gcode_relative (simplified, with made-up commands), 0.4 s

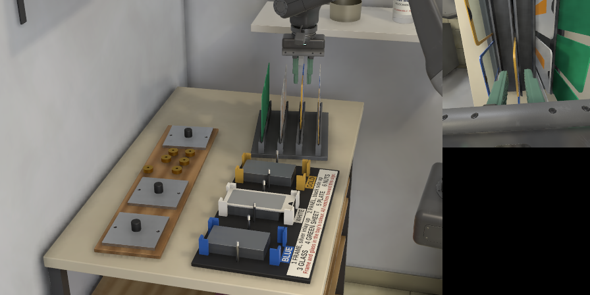R 549 -263 175, 0 0 -100, 96 26 0, 24. Base. Camera 17 1526 948, 35 -81 -47, -92 -39 -2

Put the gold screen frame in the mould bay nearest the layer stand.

G91 G1 X0.3 Y0.5 Z-7.9
